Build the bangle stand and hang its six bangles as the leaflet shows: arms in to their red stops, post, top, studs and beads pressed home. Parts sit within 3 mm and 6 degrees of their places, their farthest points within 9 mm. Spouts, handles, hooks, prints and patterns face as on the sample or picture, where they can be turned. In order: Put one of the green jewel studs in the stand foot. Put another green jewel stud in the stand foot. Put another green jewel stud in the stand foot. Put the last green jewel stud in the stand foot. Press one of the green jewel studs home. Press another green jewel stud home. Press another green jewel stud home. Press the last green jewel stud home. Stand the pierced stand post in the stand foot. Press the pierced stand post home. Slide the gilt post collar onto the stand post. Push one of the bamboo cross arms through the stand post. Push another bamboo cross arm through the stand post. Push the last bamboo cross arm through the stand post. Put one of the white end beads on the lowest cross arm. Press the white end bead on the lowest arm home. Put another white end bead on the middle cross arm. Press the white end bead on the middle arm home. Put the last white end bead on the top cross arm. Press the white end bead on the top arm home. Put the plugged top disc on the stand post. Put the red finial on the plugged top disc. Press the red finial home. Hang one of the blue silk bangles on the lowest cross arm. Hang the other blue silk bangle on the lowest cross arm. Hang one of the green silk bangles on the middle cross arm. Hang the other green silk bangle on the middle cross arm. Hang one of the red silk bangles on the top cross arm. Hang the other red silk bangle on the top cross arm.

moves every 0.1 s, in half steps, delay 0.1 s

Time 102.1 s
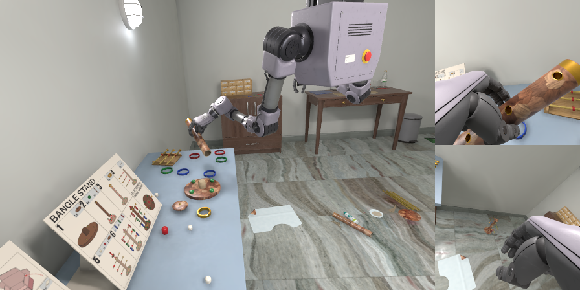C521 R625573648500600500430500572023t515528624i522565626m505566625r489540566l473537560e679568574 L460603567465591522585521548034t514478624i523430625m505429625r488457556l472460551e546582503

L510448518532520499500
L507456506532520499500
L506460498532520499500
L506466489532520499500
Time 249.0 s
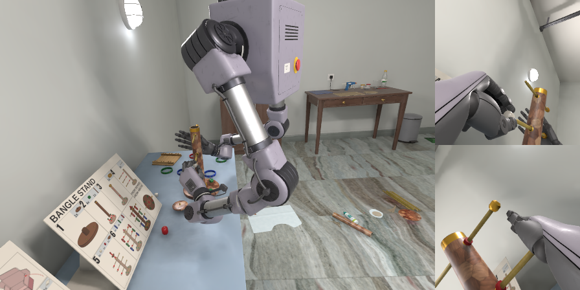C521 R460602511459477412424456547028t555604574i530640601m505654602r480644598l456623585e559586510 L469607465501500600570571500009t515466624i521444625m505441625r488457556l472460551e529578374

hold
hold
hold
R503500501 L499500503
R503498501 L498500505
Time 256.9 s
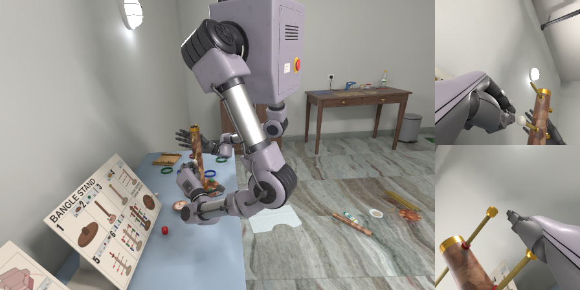C521 R461602516459477412424456547028t555604574i530640601m505654602r480644598l456623585e558586514 L464606463500504600571570498000t515460624i521445625m505446625r489460565l473462559e526577369

Ri500499500 L417452498474498496500t500513500i501489500m500488500
R498500501i500503496 L409446500472498496500t500510500i501491500m500491500
L412448498472496496500
L427456496476496495500
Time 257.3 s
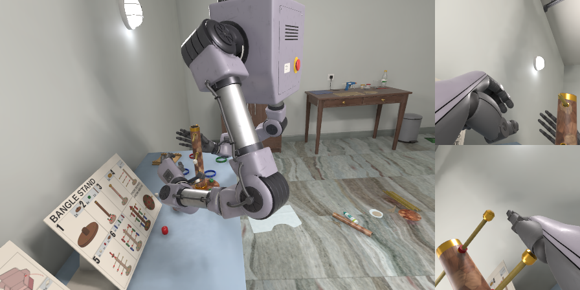C521 R461602517459477412424456547028t556604574i530639602m505654602r480644598l456623585e558586515 L447597462500522598573567485027t515474624i522432625m505432625r489460566l473462559e515575357

L444464496481496497500
L453468496484496498500
Ri500499500 L455468495484496498500
Ri500503496 L449464493481496497500
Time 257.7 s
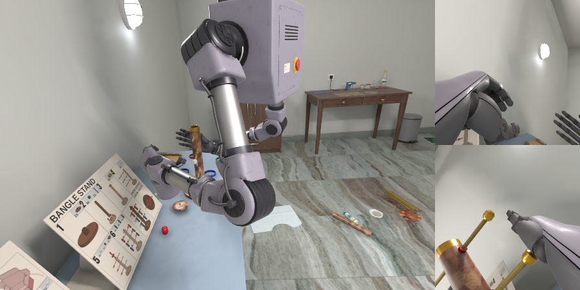C521 R461602517459477412424456547028t555604574i530641601m505654602r480644598l456623585e558586514 L434590461499536593575562477030t515476624i523430625m505431625r489460566l473462559e512576357

L444462491479496496500
L441460488477496497500
L432454483472496496500
Ri500499500 L423446476468494496500
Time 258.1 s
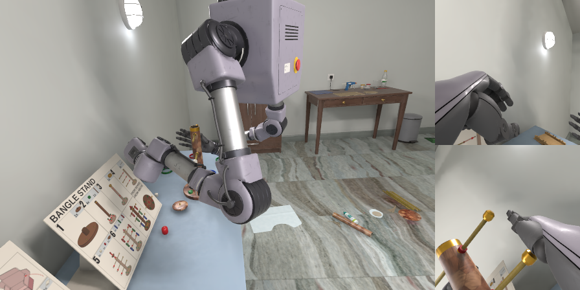C521 R461602517459477412424456547028t556604574i530641600m505654602r480644598l456623585e558586514 L423582458499550587577556468030t515476624i523430625m505431625r489460566l473462559e505579361

Ri500503497 L420440469465494495500
L422438466465494493500
L425438460465494493500
Ri500500499 L429436456465496495500
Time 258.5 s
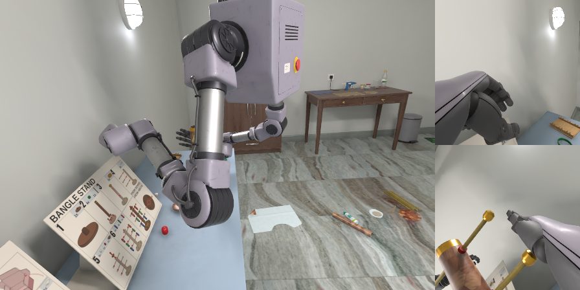C521 R461602517459477412424456547029t556604574i530642599m505654602r480644598l456623585e558586514 L406569451500570571580543458030t515476624i523430625m505431625r489460566l473462559e478572351

Ri500500499 L437438453465496495500
L444444454467496494500
Ri500503496 L459458465475496498500
L475474478484498498500
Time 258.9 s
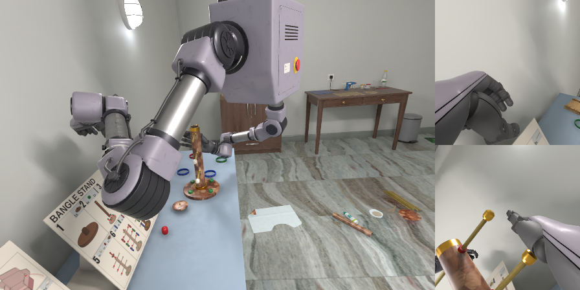C521 R460602517459477412424456547028t556604574i530640601m505654602r480644598l456623585e558585514 L393557440501585552583529452030t515476624i523430625m505431625r489460566l473462559e456549338

L492490491
hold
hold
L500500500
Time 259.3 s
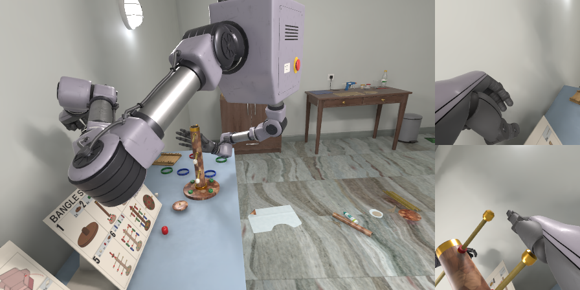C521 R461602517459477412424456547028t556604574i530640601m505654602r480644598l456623585e558586514 L391555438502587548583526451030t515476624i523430625m505431625r489460566l473462559e454545336

hold
hold
B500499499
B503494493
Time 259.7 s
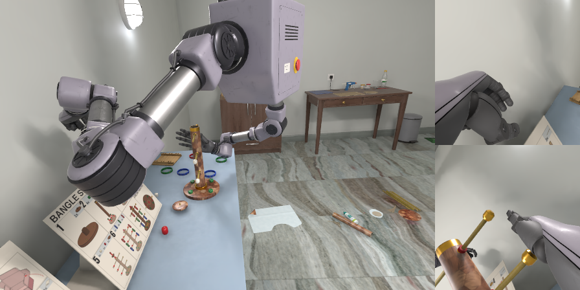C521 R461602517459477412424456547028t556604574i530640601m505654602r480644598l456623585e558586515 L391555438502587549583526451030t515476624i523430625m505431625r489460566l473462559e454545336

B508485480
B514473465
B520461452
B523453442
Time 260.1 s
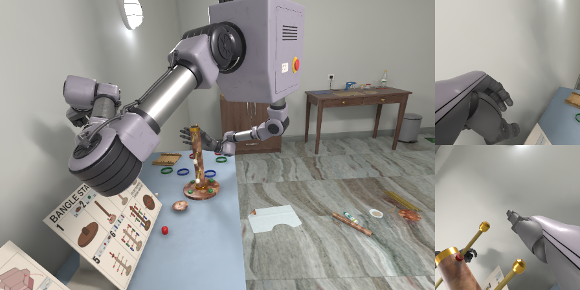C521 R467602531452477415427456553028t555604574i530640601m505654602r480644598l456623585e566586523 L392555457505587548579526445030t515476624i523430625m505431625r489460566l473462559e445545356

B526447433
B527444429
B528441426
B526443430
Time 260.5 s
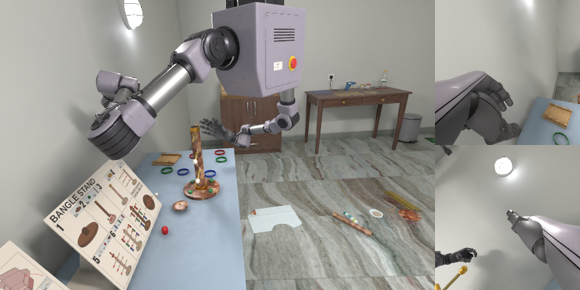C521 R489602568436477426439456566028t555604574i530640601m505654602r480644598l456623585e586586541 L401555511515587546566526430030t515476624i523430625m505431625r489460566l473462559e433545402

B525447434
Ri500499500 B523453441
R499500498i500503496 B519461451
B514472464
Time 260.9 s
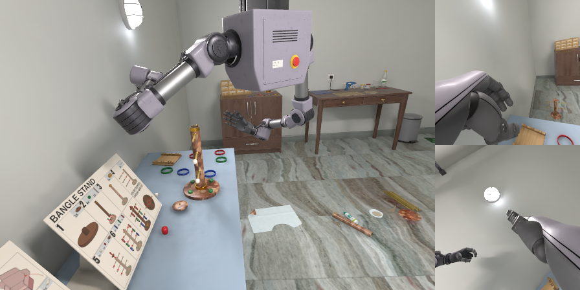C521 R518602599423477440453456577027t556604574i530639602m505654602r480644598l456623585e606585553 L420555559523587543552526419030t515476624i523430625m505431625r489460566l473462559e430545443

B509483478
B503494492
hold
hold
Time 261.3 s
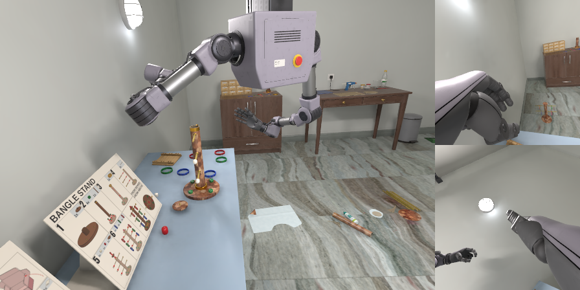C521 R527602606420477444457456579028t556604574i530640601m505654602r480644598l456623585e610586555 L428555572526587541547526416030t515476624i523430625m505431625r489460566l473462559e431545452

Ri500499500
Ri500503496
hold
hold
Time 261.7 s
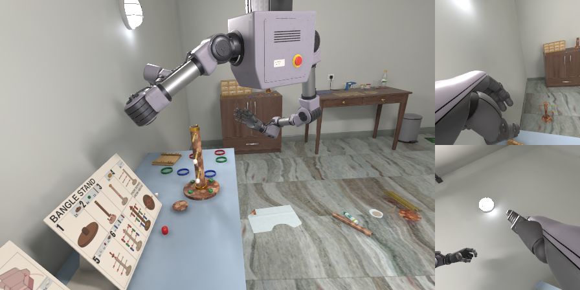C521 R527602605420477444457456579028t556604574i530639602m505654602r480644598l456623585e610586554 L427555571525587541548526416030t515476624i523430625m505431625r489460566l473462559e431545452

L493510499498498501500
Ri500499500 L484526498494494502500
Ri500503496 L472548495488486503500
L462566488483480505500
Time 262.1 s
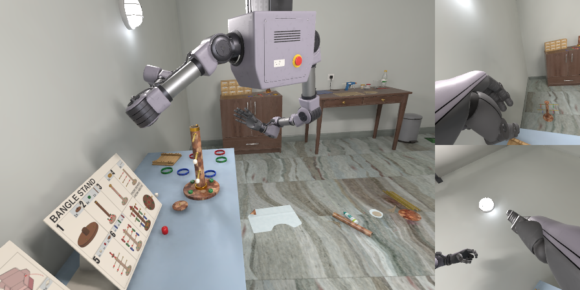C521 R527602605420477444457456579027t556604574i530639602m505654602r480644598l456623585e610586554 L425559571523589540550524417030t515476624i523430625m505431625r489460566l473462559e435552455

L457576479481476506500
L456580469479476507500
Ri500499500 L460580456476474506500
Ri500503496 L466576449476474506500
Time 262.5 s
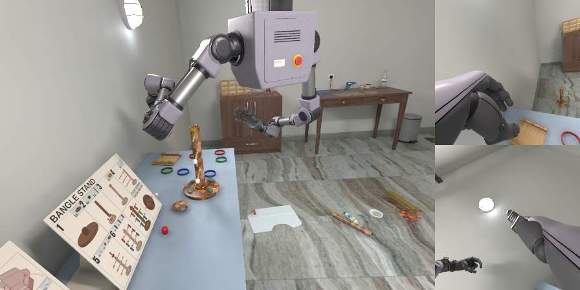C521 R527602605420477444457456579028t556604574i530640601m505654602r480644598l456623585e610586555 L416575565514594530563514424030t515476624i523430625m505431625r489460566l473462559e444563457

L472574440477474508500
L479570435477476508500
L483570429479476507500
L487568427481478506500
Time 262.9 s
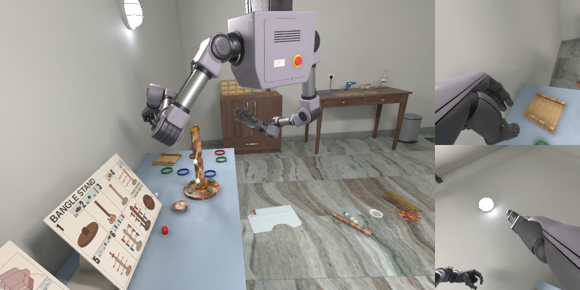C521 R527602605420477444457456579028t556604574i530641601m505654602r480644598l456623585e610586555 L410591552506599515576506435030t515476624i523430625m505431625r489460566l473462559e451566451

Ri500499500 L492566425481480506500
Ri500503496 L496564424483482505500
L500562422486486504500
L501562421492490501500
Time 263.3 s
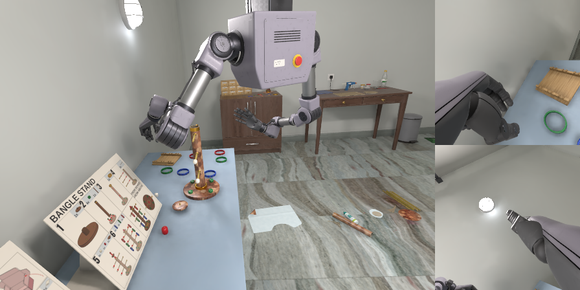C521 R527602605420477444457456579028t556604574i530639602m505654602r480644598l456623585e610586555 L408605535501600503584501446030t515476624i523430625m505431625r489460566l473462559e457563441

L503562420
Ri500499500 L507562423498498501500
Ri500502497 L510566422
Ri500503496 L513566423
